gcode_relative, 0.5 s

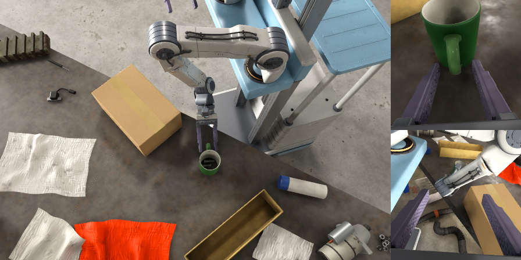R 496 -60 363, 0 89 -45, 98 8 16, 80. L 522 347 38, 19 84 -51, 98 -22 0, 48. Camera 661 649 1066, -10 -35 -93, -96 29 0

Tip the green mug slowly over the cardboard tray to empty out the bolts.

T2 G91 G1 X0.2 Y0.1 Z3.5 A0.0 B0.0 C0.1 S0.0
